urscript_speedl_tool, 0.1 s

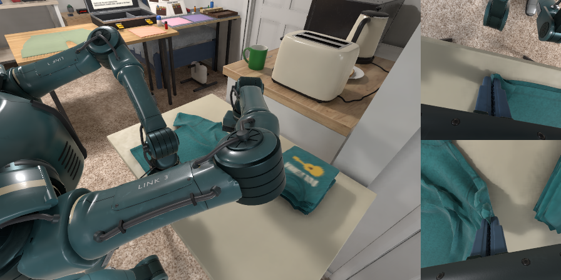R 107 469 485, 1 100 -1, 93 -1 -36, 3. L -99 538 354, 0 100 0, -65 0 76, 2. Base. Camera 553, 2 67 74, 100 -3 0

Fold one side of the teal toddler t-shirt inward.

speedl(in_tool([-0.001, 0.042, 0.028, 0.01, 0.00, 0.67]), a=5) # right
rq_move(254) # right
speedl(in_tool([0.000, 0.000, 0.000, 0.00, 0.00, 0.00]), a=5) # left
rq_move(253) # left
set_base([0.000, 0.000, 0.00])
